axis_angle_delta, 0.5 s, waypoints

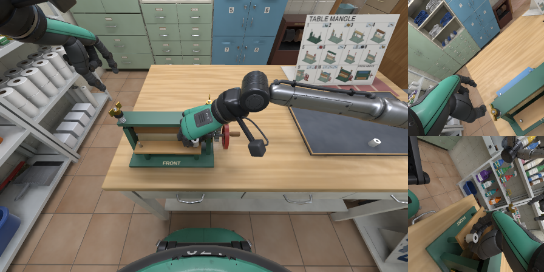R 387 26 124, 31 12 -94, -26 96 3, 14, tips 15 30 124, 23 59 125, 6 59 125, -10 43 56, -22 42 51. L 450 238 279, 0 0 -100, -100 9 0, 24, tips 22 -28 125, 21 -99 125, 5 -36 72, -9 -33 67, -19 -33 62. Base. Head 0 46. Camera 134 0 484, 60 0 -80, 0 -100 0

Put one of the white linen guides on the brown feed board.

right position: 0.0 0.0 -1.3; gripper: 0.1; thumb: 0.2 1.6 -0.5; index: -0.2 -1.0 -0.4; middle: 0.0 -0.6 -0.2; ring: 0.0 0.0 0.0; little: 0.1 0.0 0.0
left gripper: 2.4; thumb: 0.1 0.0 0.0; index: 0.0 0.0 0.0; middle: 0.0 0.0 0.0; ring: 0.0 0.0 -0.1; little: 0.1 0.0 0.0
base: 0.0 0.0 0.0
